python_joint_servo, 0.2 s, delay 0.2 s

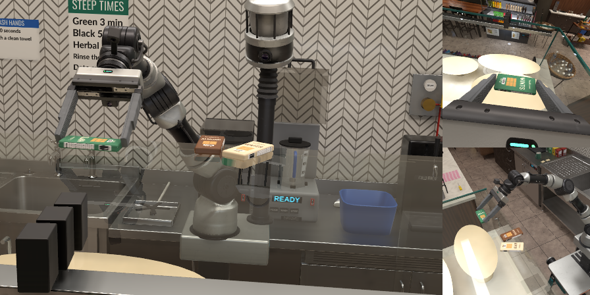R joints 53 37 74 51 142 -57 0, 720 -178 1538, 82 0 -57, 0 -100 0, 109. Torso joints 325. Camera 1750 127 1776, -97 -7 -23, -8 100 4
arm.servo_j([0.929, 0.641, 1.286, 0.893, 2.470, -0.990, 0.005])
arm.gripper.move(0.109)
torso.move(0.325)

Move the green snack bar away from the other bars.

arm.servo_j([0.962, 0.637, 1.292, 0.953, 2.473, -0.950, 0.019])
arm.gripper.move(0.128)
